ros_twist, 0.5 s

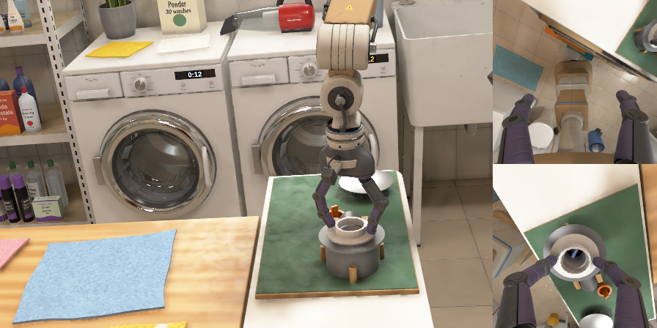R 398 -332 96, 0 0 -100, 59 -81 0, 56, tips 0 -37 146, 0 36 147. L 283 -29 292, 0 0 -100, 0 -100 0, 126, tips 0 75 146, 0 -74 147. Base. Camera 934 606 711, -33 -85 -41, -91 40 -11

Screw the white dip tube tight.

right_twist: {linear: {x: 0.000, y: 0.000, z: 0.000}, angular: {x: 0.00, y: 0.00, z: 0.01}}
right_gripper: {position: 0.044}
right_thumb: {thumb_x: 0.000, thumb_y: 0.011, thumb_z: 0.000}
right_index: {index_x: 0.000, index_y: -0.020, index_z: 0.000}
left_twist: {linear: {x: 0.000, y: 0.000, z: 0.000}, angular: {x: 0.00, y: 0.00, z: 0.00}}
left_gripper: {position: 0.126}
left_thumb: {thumb_x: 0.000, thumb_y: 0.000, thumb_z: 0.000}
left_index: {index_x: 0.000, index_y: 0.000, index_z: 0.000}
cmd_vel: {linear: {x: 0.000, y: 0.000}, angular: {z: 0.000}}
